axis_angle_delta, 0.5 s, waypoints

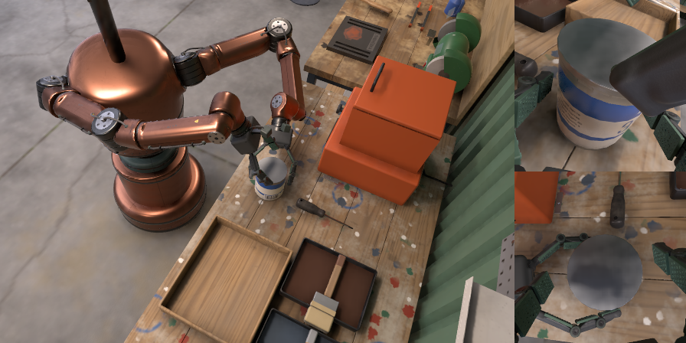R 629 389 145, 26 49 -83, 88 -47 0, 128. L 625 391 53, 79 -43 -44, -48 -88 1, 118. Camera 1233 86 1097, -52 22 -83, 32 95 5

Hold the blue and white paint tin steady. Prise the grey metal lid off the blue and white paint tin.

right position: 0.0 0.0 -1.8; rotation: -0.08 0.95 0.31 0.1; gripper: 8.8
left position: 0.5 -0.3 -0.5; rotation: 0.30 -0.56 0.77 0.7; gripper: 8.4
